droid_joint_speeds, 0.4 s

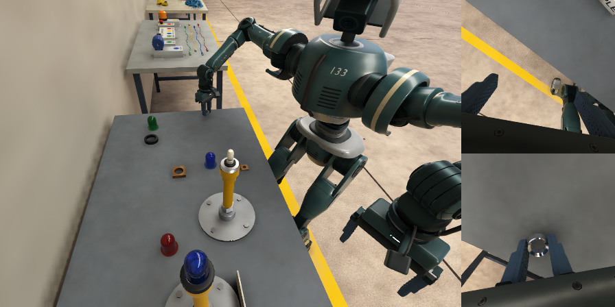R joints 78 106 -108 116 -101 62 82, 240 -500 28, -1 -1 -100, 94 33 -1, 27. L joints -26 116 23 100 112 -81 19, 415 424 244, 0 0 -100, 0 -100 0, 110. Torso joints 358. Base. Camera 770 424 684, -45 -60 -66, -82 57 4

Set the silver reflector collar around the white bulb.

[0.01, 0.01, 0.04, 0.04, 0.01, 0.05, 0.02, 0.80, 0.00, 0.00, 0.00, 0.00, 0.00, 0.00, 0.00, 0.00, 0.000, 0.000, 0.000, 0.000]
